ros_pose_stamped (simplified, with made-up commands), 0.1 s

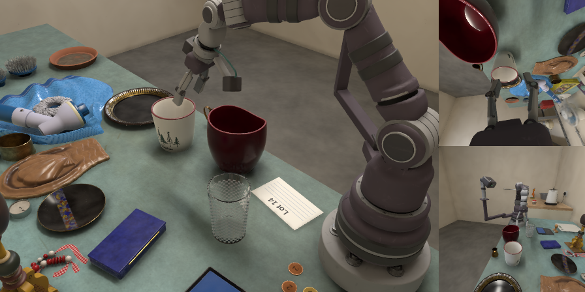R 318 -223 194, 33 -32 -89, 62 78 -5, 45. Camera 231 424 550, 4 -80 -60, -100 -4 -1
pose: {position: {x: 0.3178, y: -0.2233, z: 0.1939}, orientation: {x: 0.313, y: 0.920, z: -0.099, w: 0.212}}
gripper: {position: 0.0448}

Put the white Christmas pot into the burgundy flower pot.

pose: {position: {x: 0.3462, y: -0.2769, z: 0.1649}, orientation: {x: 0.378, y: 0.869, z: -0.161, w: 0.274}}
